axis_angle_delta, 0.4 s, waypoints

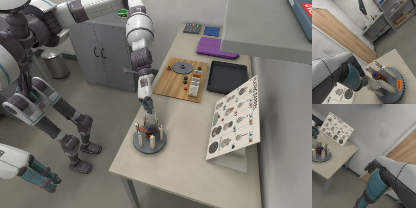R 516 -496 340, 0 0 -100, 100 0 0, 119, tips 21 -14 152, 30 130 154, 6 130 155. L 724 -41 184, 30 -12 -94, -27 94 -21, 0, tips 21 -50 153, 25 -67 155, 8 -56 78. Base. Camera 915 -585 844, -20 65 -73, 96 27 -2

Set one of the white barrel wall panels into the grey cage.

right position: 0.0 0.0 0.0; middle: 0.0 0.0 0.0
left position: 0.0 0.0 -1.6; rotation: 0.43 -0.90 0.07 0.3; thumb: 0.7 -3.2 -1.5; index: 0.6 3.2 -1.6; middle: 0.0 0.0 0.0
base: 0.0 0.0 0.0
